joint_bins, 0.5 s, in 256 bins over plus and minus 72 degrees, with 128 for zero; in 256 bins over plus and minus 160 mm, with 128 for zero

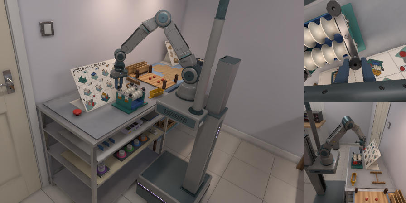R joints -7 36 28 110 -25 41 -115, 483 227 166, 0 0 -100, 26 96 0, 24. Torso joints 594. Base. Camera -427 1211 804, 47 -74 -48, -80 -58 12

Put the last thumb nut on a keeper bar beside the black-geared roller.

128 129 128 129 127 126 127 3 128 128 128 128
